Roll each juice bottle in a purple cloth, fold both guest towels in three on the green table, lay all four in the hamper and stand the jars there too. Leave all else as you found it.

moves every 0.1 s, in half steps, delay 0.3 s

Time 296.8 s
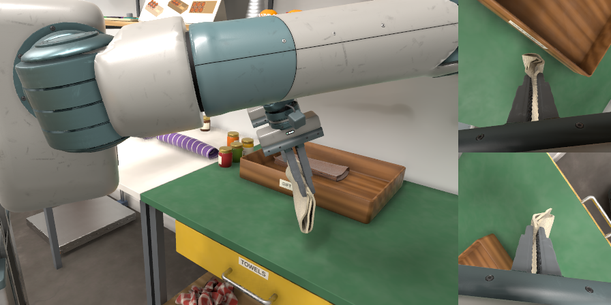C521 R550589429537593505408537488007e569499360 L543589478538593505592462511009e462541536

R495490532501464494500 L438490516501464497500
R497492531502466496500 L443492512501464497500
R497492531502466496500 L445494508501466497500e495492503
R499494527502470496500 L454494507502470499497e499484506
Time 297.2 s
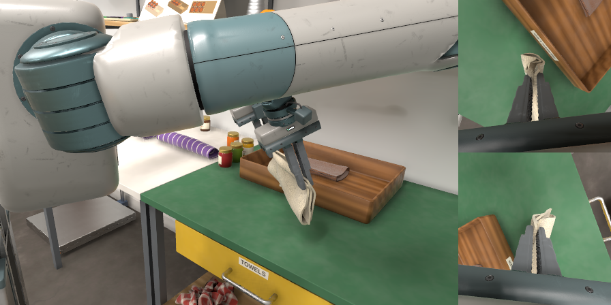C521 R549588434538592512413540472007e569498360 L534587481538591513587460527009e458542538

L469496504e501482504
hold
R498498501500496500500 L493498500
hold
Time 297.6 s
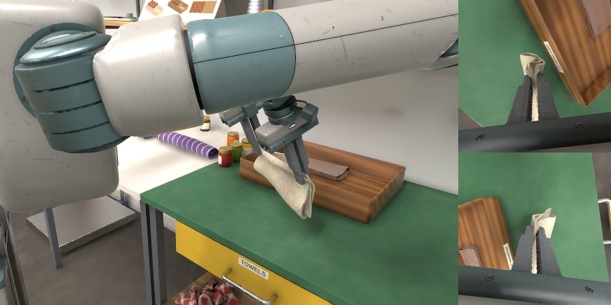C521 R549587439537591520420542456007e569497360 L525587482537591520580458543009e456540539

L497498499500498500500
hold
hold
hold
hold
